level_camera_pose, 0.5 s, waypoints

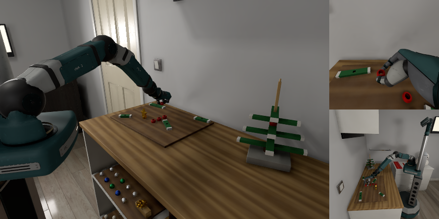R -30 420 1242, -21 76 61, 94 0 33, 11, tips 15 28 124, 16 63 126, 6 44 66. Base. Camera 1322, -1 35 94, 100 4 0
R492605561479576561594500533011t500500500i500500500m500500500 B500500500

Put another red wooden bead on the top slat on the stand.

R513589536489577563598500518000t501516495i502484495m500501496
